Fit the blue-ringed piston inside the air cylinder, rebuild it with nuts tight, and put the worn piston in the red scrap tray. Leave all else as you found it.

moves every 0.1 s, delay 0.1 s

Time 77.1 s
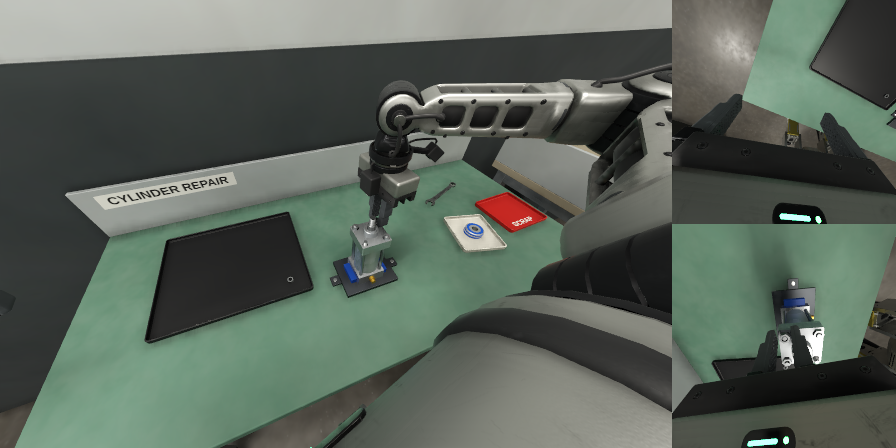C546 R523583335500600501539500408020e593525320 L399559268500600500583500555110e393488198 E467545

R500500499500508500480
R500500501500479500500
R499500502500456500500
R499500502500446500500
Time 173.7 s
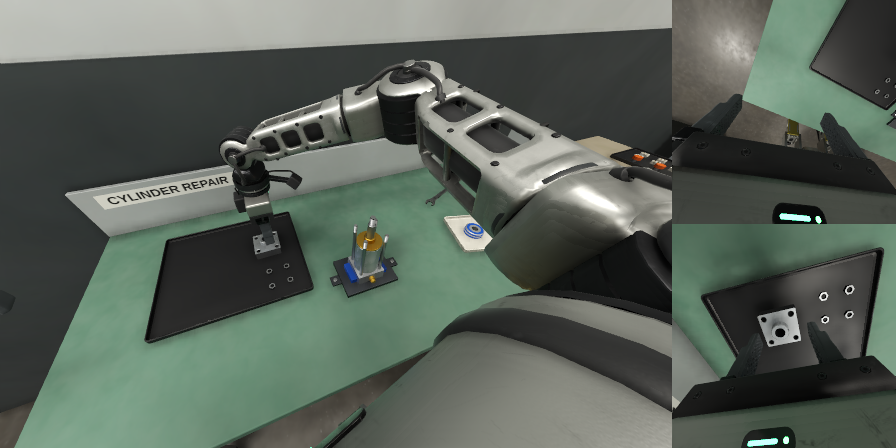C546 R460601344500600500536500407049e529524334 L399559268500600500583500555110e393488198 E467545

R550467485e553478500
R551468485
R552469485499500499500
R552468485
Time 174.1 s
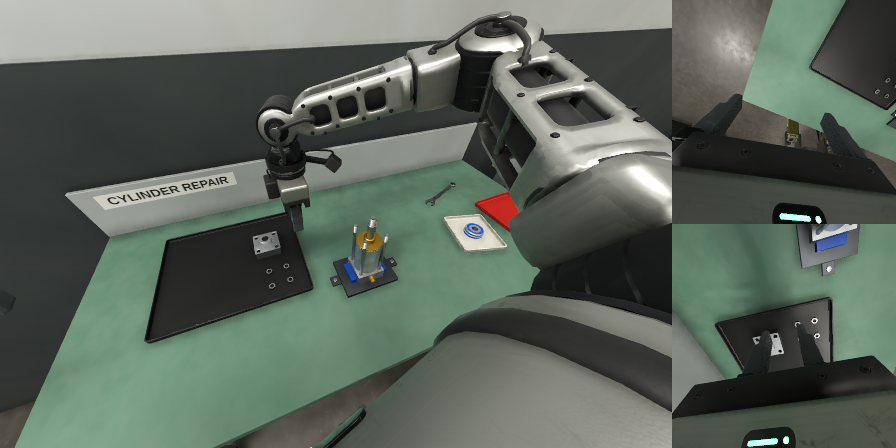C546 R481587338499600501536501407036e552514335 L399559268500600500583500555110e393488198 E467545

R551469484
R549474485
R546480486
R540490489
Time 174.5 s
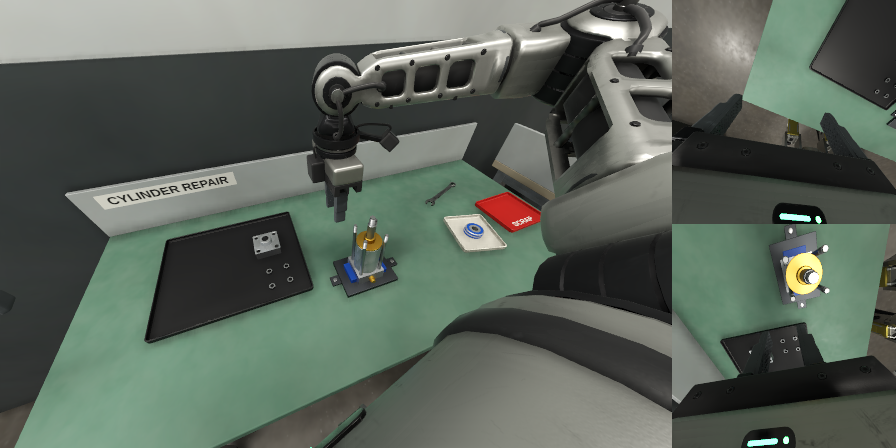C546 R503574332499600501536501407036e575513329 L399559268500600500583500555110e393488198 E467545

R532502491
R522517494
R513528496e510511495
R506532499e503507499
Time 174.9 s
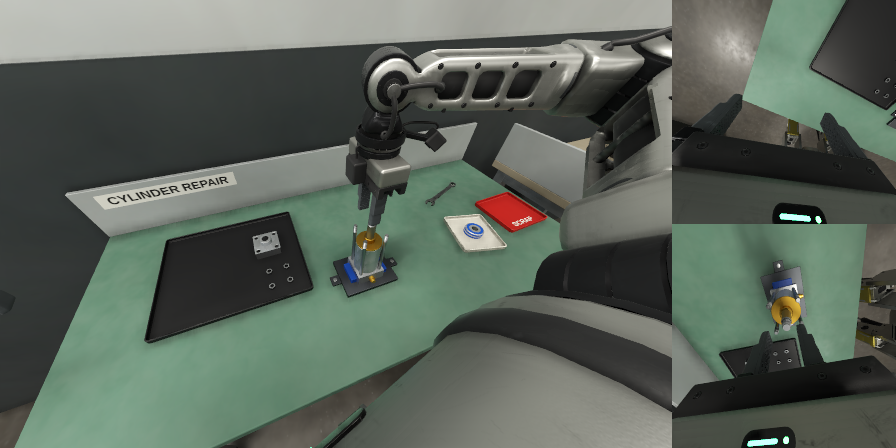C546 R517574328499600500536501407036e589518322 L399559268500600500583500555110e393488198 E467545

R501531500
R500525500
R500517500
R500509500
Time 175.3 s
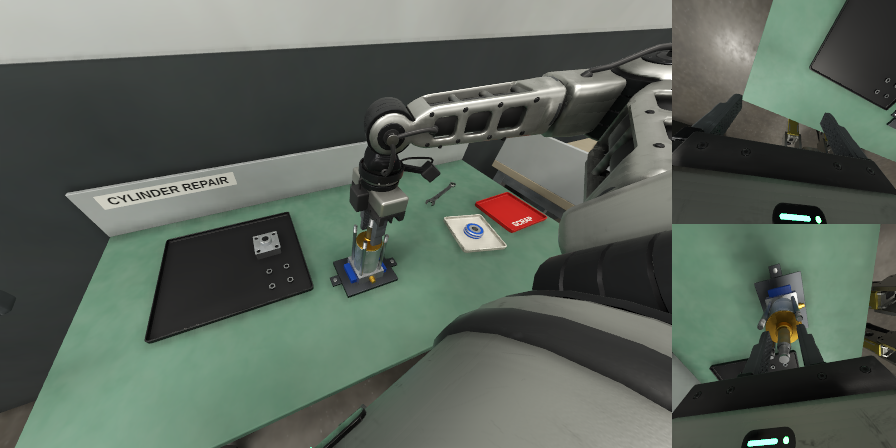C546 R518587327500600500536500407036e589521322 L399560268500600500583500555110e393488198 E467545

R500503500500500500464
hold
hold
hold
